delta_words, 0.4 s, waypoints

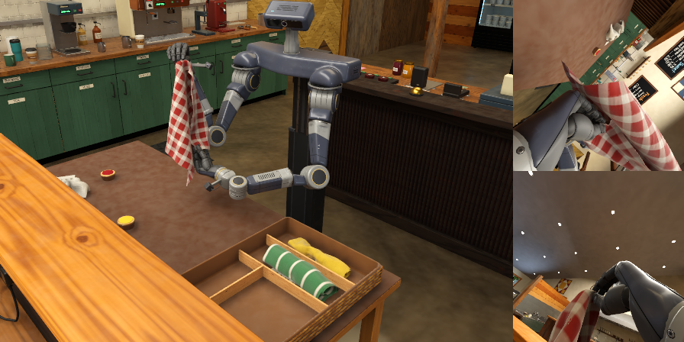R -266 377 1661, 5 13 -99, 0 -99 -13, 0, tips 15 43 122, 20 57 125, 4 54 124, -13 50 122, -27 52 110. L -224 704 1615, -40 -76 52, 61 -64 -47, 0, tips 13 -40 125, 19 -53 126, 5 -49 126, -13 -47 122, -28 -49 109. Base. Camera 964, 0 44 90, 100 0 0

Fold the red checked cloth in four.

R left 7 down 11 away 5 tipaway 2 cw 1t504522490i500485494m500494497r500500500l500500500 L right 16 up 18 near 16 tipnear 11 ccw 5 tipleft 2t504472488i500515494m500509496r500500500l500500500 B500500500
